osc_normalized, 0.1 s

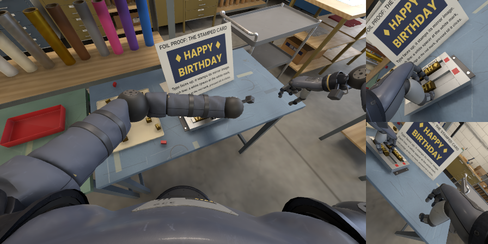R 539 -441 132, 4 3 -100, 76 64 5, 21, tips 15 22 125, 15 72 126, 7 43 74, -10 40 66, -21 39 59. L 510 -114 49, 5 2 -100, -91 -41 -5, 21, tips 15 -22 124, 15 -71 125, 7 -45 65, -10 -42 58, -22 -41 53. Base. Camera 118 2 600, 52 2 -85, 3 -100 0

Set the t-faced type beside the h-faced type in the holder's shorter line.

[0.000, 0.000, 0.000, 0.000, 0.000, 0.000, 0.56, 0.000, 0.000, 0.000, 0.000, 0.000, 0.000, 0.000, 0.000, 0.000, 0.000, 0.000, 0.000, 0.000, 0.000, 0.000, 0.000, 0.000, 0.000, 0.000, 0.000, 0.000, 0.44, -0.001, 0.013, 0.000, 0.000, 0.000, 0.000, 0.000, 0.001, 0.010, 0.001, 0.009, -0.002, 0.007, 0.006, 0.021, 0.000, 0.000, 0.000]
